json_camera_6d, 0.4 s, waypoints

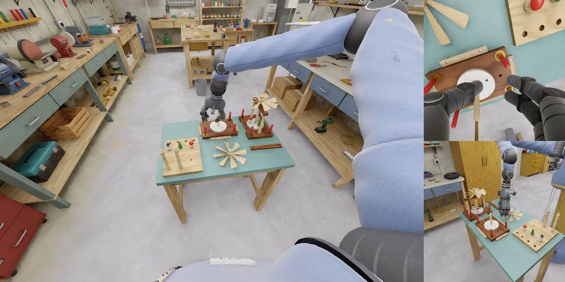R -1 -137 896, -13 49 86, -96 -27 0, 37, tips 0 -31 176, 15 30 178, -15 29 178. Base. Camera 697, 0 -70 -71
{"arm": {"position": [-0.001, -0.137, 0.896], "rotation": [-0.231, 0.827, -0.512, -0.963, -0.268, 0.003], "gripper": 0.037, "thumb": [0.000, -0.031, 0.176], "index": [0.015, 0.030, 0.178], "middle": [-0.015, 0.029, 0.178]}, "base": [0.000, 0.000, 0.000]}

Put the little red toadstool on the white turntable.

{"arm": {"position": [-0.046, -0.095, 0.866], "rotation": [0.161, 0.865, -0.474, -0.978, 0.078, -0.191], "gripper": 0.038, "thumb": [0.000, -0.031, 0.176], "index": [0.015, 0.030, 0.178], "middle": [-0.015, 0.029, 0.178]}, "base": [0.000, 0.000, 0.000]}
